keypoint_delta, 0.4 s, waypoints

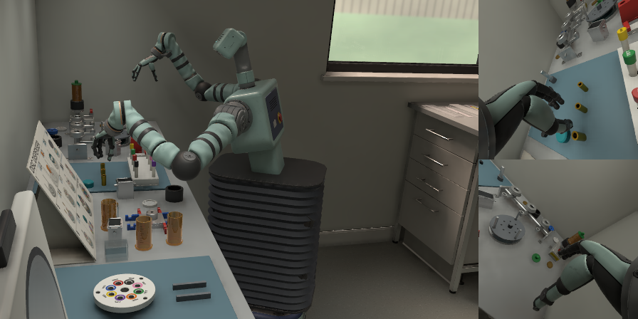R -403 468 2440, 0 100 0, -96 0 -27, 81, tips 13 -10 103, 18 89 104, 3 90 105. L -427 611 1742, -1 100 1, 86 1 -51, 30, tips 12 -18 104, 20 -61 105, 5 -61 105. Base. Camera 713, 2 32 95, 100 -6 0

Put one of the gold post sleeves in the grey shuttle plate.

R500500500t500500500 L505539464503501494498501504t500500500i500500500m500500500 B500500500
